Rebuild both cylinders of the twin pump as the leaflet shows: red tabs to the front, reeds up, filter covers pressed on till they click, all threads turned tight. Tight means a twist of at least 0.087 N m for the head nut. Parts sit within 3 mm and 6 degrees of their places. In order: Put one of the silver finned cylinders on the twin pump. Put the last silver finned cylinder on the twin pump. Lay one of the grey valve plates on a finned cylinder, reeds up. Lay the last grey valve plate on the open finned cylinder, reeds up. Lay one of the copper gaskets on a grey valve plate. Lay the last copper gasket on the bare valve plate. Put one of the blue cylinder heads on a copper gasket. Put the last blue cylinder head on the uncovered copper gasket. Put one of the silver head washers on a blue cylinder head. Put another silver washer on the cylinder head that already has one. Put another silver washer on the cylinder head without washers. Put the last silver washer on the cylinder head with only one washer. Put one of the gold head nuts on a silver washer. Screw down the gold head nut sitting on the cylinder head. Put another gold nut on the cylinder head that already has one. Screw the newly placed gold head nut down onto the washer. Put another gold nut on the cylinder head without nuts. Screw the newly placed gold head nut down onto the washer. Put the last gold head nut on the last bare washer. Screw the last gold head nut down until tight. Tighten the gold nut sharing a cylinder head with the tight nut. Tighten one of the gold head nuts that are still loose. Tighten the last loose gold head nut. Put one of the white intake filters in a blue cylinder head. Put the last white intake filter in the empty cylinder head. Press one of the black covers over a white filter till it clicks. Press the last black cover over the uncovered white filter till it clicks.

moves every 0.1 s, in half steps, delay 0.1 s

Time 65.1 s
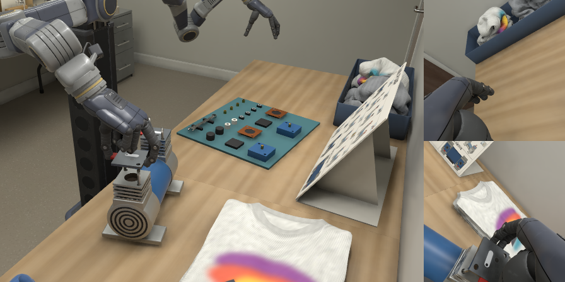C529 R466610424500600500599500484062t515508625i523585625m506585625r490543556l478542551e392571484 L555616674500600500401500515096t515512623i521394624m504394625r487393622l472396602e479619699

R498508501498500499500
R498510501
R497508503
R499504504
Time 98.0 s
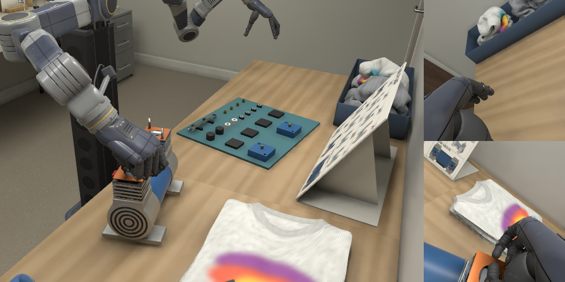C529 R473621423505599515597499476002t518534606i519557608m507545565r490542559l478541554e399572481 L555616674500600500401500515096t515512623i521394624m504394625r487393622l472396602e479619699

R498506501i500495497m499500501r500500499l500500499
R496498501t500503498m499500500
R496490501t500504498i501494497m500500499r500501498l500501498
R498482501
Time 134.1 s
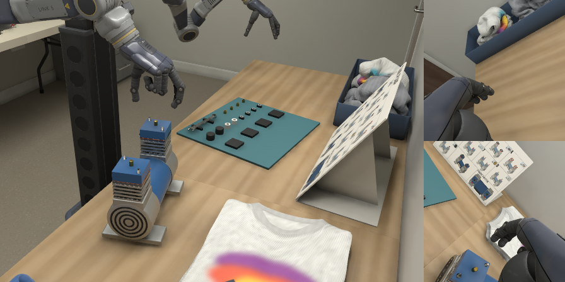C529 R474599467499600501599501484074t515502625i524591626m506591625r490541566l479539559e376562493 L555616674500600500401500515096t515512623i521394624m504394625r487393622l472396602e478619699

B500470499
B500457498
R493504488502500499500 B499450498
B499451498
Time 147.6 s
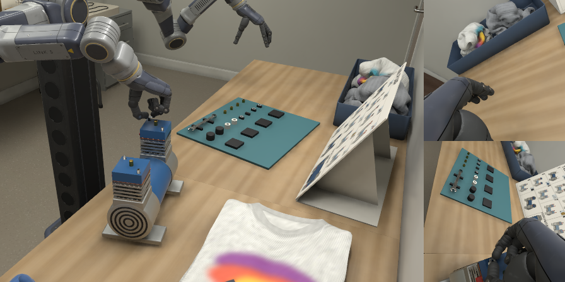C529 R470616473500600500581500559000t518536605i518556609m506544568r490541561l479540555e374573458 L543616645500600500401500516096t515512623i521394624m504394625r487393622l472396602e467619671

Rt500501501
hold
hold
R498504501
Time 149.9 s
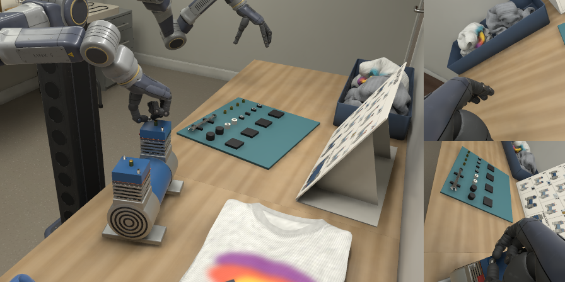C529 R470617473500600500581500559004t517533607i519558608m506544568r490541561l479540555e375574458 L543616645500600500401500516096t515512623i521394624m504394625r487393622l472396602e467619671

hold
Rt500498500
R499494502
R504474509
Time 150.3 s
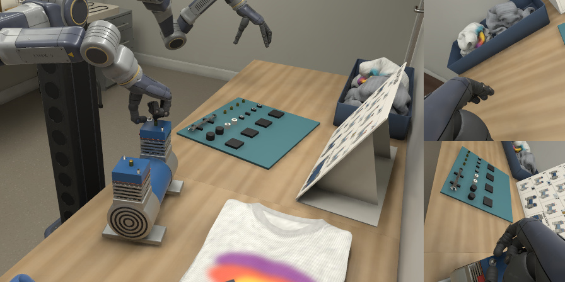C529 R470617473500600500581500559008t517530607i518561608m506544568r490541561l479540555e375574458 L543616645500600500401500516096t515512623i521394624m504394625r487393622l472396602e467619671

R514456524t500501500i500502500m500500502r500500502l500500501
R534464552r500499503l500500502e534470480
R551480580i500501500m500500502e561468473
R559494590m500500502r500500502l500500502e574472472
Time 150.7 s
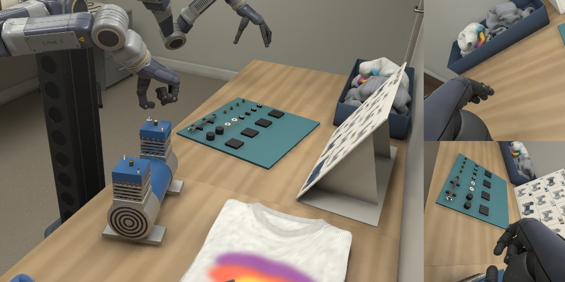C529 R477610484500600500581500559008t517531607i518563608m506544570r490540564l479540557e383568454 L543616645500600500401500516096t515512623i521394624m504394625r487393622l472396602e467619671

R559500590m500500502r500500502e583476475
R557508590m500500502e591480479
R557516590m500500502l500499501e599482485 Le500500500
R557522590m500500502e605482493
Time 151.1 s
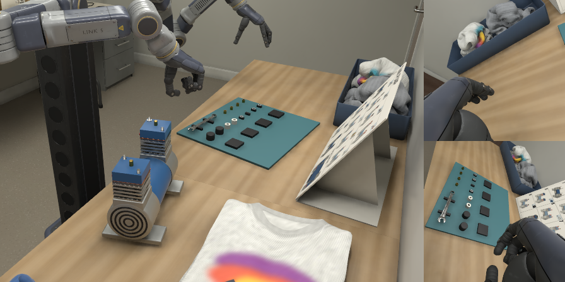C529 R492612506499600500580500559008t517531607i518563608m506544573r490540566l478540558e403563449 L543616645500600500401500516096t515512623i521394624m504394625r487393622l472396602e467619670

R557526588e611486503
R558530586m500500501l501500501
R556534585
R554536585e610508529
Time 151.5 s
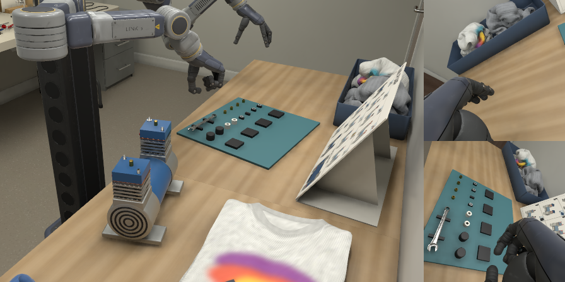C529 R504618523499600500580500559008t517531607i518563608m506544574r490540566l479539559e428561452 L543616645500600500401500516096t515512623i521394624m504394625r487393622l472396602e467619671

R554536583e608508539
R556536583e600516543
R554536583e596520552
R554536583e592524560
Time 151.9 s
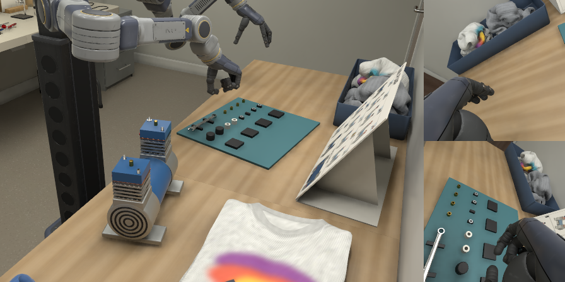C529 R516626541499600500580500559008t517531607i518563608m506544574r490540566l479540559e451564462 L543616645500600500401500516096t515512623i521394624m504394625r487393622l472396602e467619671

R556536583501498498500e583526568
R556536583e576528572
R555538581e569528576
R555538581e563530583
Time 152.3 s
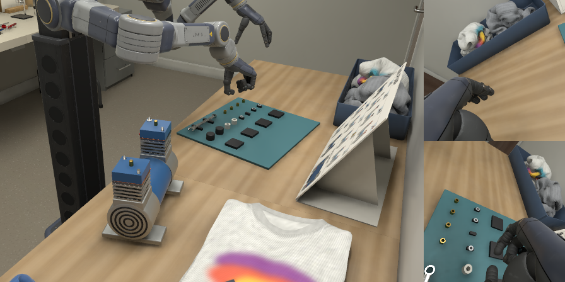C529 R530635562499600500580500560008t517531607i518563608m506544574r490540566l479540559e468569477 L543616645500600500401500516096t515512623i521394624m504394625r487393622l472396602e467619671

R557536581e555530587
R555536581e548530591
R550536575e538528589
R537536553
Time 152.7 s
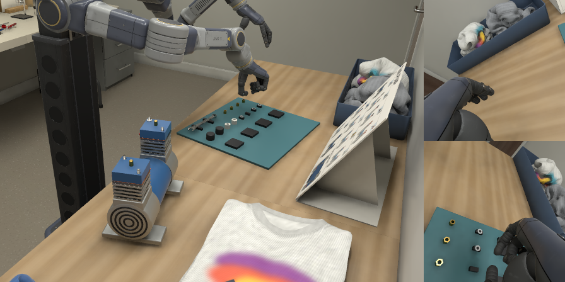C529 R541642578499600500580500560008t517531607i518563608m506544574r490540566l479540559e479575497 L543616645500600500401500516096t515512623i521394624m504394625r487393622l472396602e467619671

R523532531
R510518511
hold
hold
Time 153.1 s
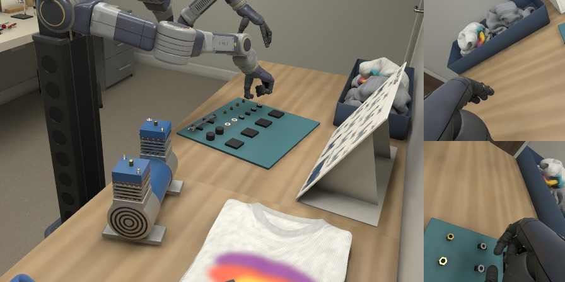C529 R544647583500600500580500560008t517531607i518563608m506544574r490540566l479540560e480578503 L543616645500600500401500516096t515512623i521394624m504394625r487393622l472396602e467619671

R499500498
R499506498
R499524498
R497542497
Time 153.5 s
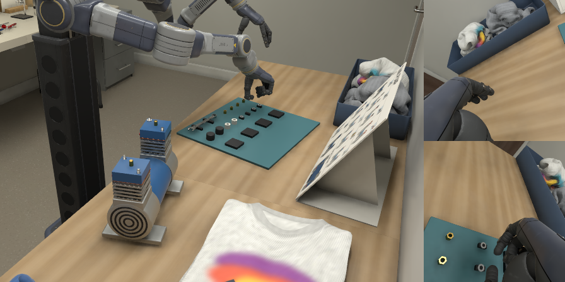C529 R544649583500600500580500560008t517531607i518563608m506544574r490540566l479540560e480580503 L543616645500600500401500516096t515512623i521394624m504394625r487393622l472396602e467619671

R497546497
R499538498
R498520499499500498500
hold
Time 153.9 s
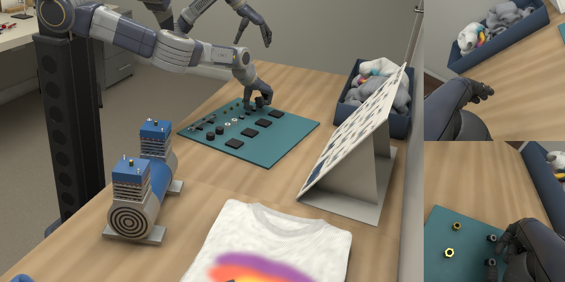C529 R544657582500600500580500560008t517531607i518563608m506544574r490540566l479540560e479584505 L543616645500600500401500516096t515512623i521394624m504394625r487393622l472396602e467619671

R496498499
Re503492503
hold
R498498499
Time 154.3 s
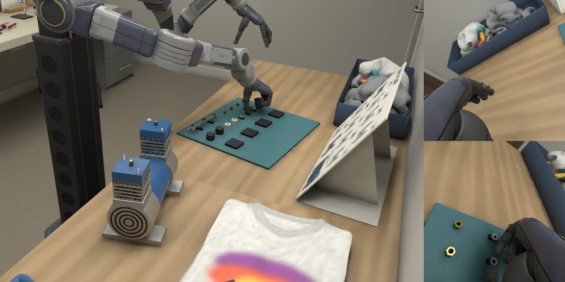C529 R544657582501600500580500560008t517531607i518563608m506544574r490540566l479540560e480583505 L543616645500600500401500516096t515512623i521394624m504394625r487393622l472396602e467619671

Rt500505500i500495500
hold
Ri500495500
Rt500502500i501495500
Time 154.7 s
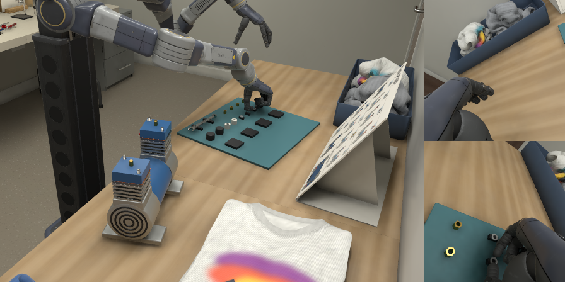C529 R544657582501600500580500560001t517535607i518559608m506544574r490540566l479540560e480583505 L543616645500600500401500516096t515512623i521394624m504394625r487393622l472396602e467619671

Rt500497500i501495500
Rt500498499i500499499
Rt501500498i500499498m500500498r500500498l500500498
Rt500503498i500498498m500500497r500500497
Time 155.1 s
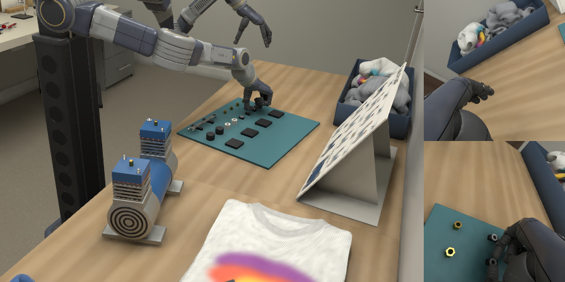C529 R544657582501600500580500560002t517533606i519556607m506544574r490540565l479540559e480583505 L543616645500600500401500516096t515512623i521394624m504394625r487393622l472396602e467619671

Rt500503499m500500497l500500497
Rm500500497r500500497
Rm500500497l500500498
Rr499501498
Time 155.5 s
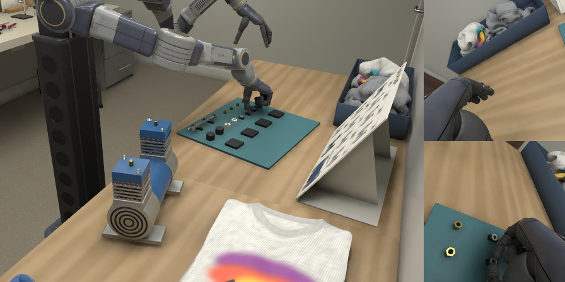C529 R544657582501600500580500560000t517535606i519556608m506544569r491540562l479540556e480583505 L543616645500600500401500516096t515512623i521394624m504394625r487393622l472396602e467619671

hold
hold
R497498497
hold
hold
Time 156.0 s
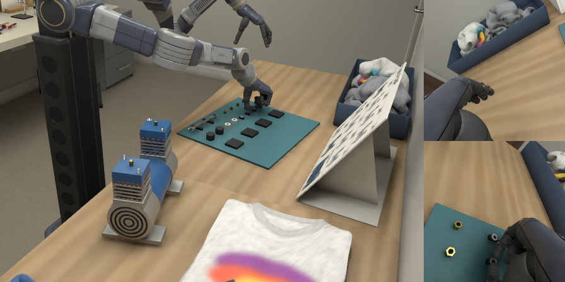C529 R544657582501600500580500560000t517535606i519556608m506544568r490541561l479540555e480583505 L543616645500600500401500516096t515512623i521394624m504394625r487393622l472396602e467619671

R497492497
R497482497
R498468499
R498464499
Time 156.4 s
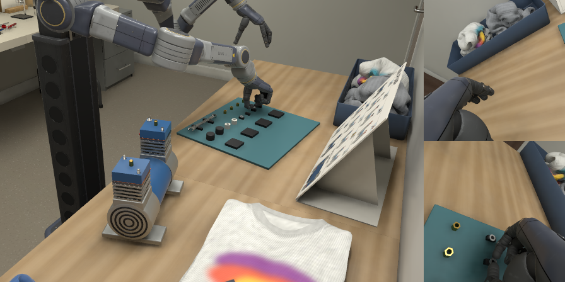C529 R544654582501600500580500560000t517535606i519556608m506544568r490541561l479540555e480582504 L543616645500600500401500516096t515512623i521394624m504394625r487393622l472396602e467619671

R498476499
hold
hold
hold
R485482477
